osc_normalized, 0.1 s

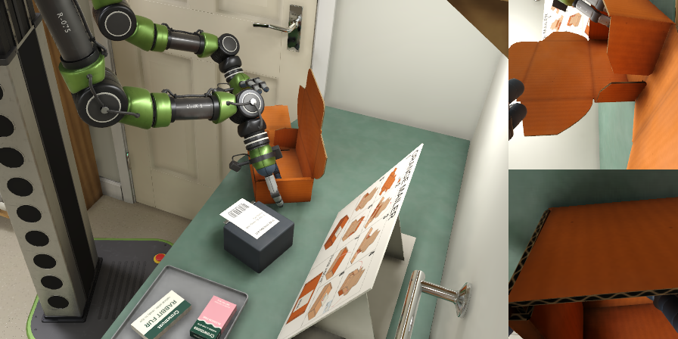R 526 -120 23, 34 6 -94, -11 99 2, 69, tips 0 -44 145, 12 42 146, -12 43 146. L 489 160 93, 49 -87 -10, -2 11 -99, 120, tips 0 70 145, 12 -67 146, -12 -67 147. Base. Camera 437 -1145 908, 2 78 -62, 100 -1 2

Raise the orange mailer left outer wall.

[0.000, 0.000, 0.000, 0.000, 0.000, 0.000, -0.14, 0.000, 0.000, 0.000, 0.000, 0.000, 0.000, 0.000, 0.000, 0.000, 0.013, -0.022, 0.023, -0.023, -0.007, -0.005, -0.86, 0.000, 0.000, 0.000, 0.000, 0.000, 0.000, 0.000, 0.000, 0.000, 0.000, 0.000, 0.000]
